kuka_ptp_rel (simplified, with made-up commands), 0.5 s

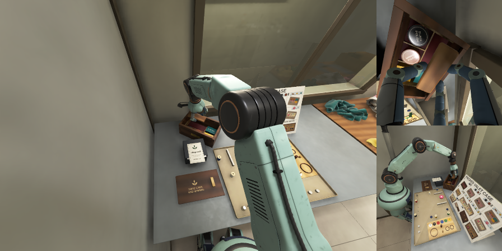R joints -23 41 67 -18 55 56, 620 208 121, 24 -11 -96, 88 -40 26, 41, tips 0 -35 147, 21 14 145, -22 14 145. Torso joints 268. Base. Camera 51 217 665, 66 6 -75, 9 -100 0

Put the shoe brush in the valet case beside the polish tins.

PTP_REL {A1 0.50, A2 4.33, A3 2.45, A4 -0.98, A5 -6.79, A6 1.94}
GRIP(26.2)
